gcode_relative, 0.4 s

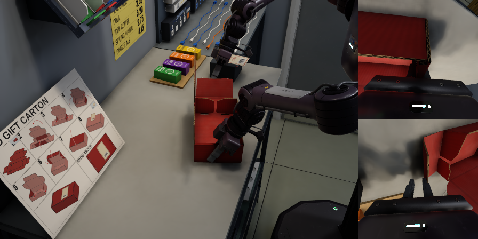R 516 -300 76, 41 34 -85, 10 90 42, 21. L 569 82 24, 51 -5 -86, 10 100 0, 9. Base. Camera 728 1039 891, -5 -80 -60, -100 6 -1

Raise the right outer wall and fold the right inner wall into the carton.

T1 G91 G1 X13.9 Y53.2 Z20.9 A5.9 B-6.3 C-3.6 S52.9
T2 G91 G1 X0.0 Y0.0 Z0.0 A0.0 B0.0 C0.0 S0.0
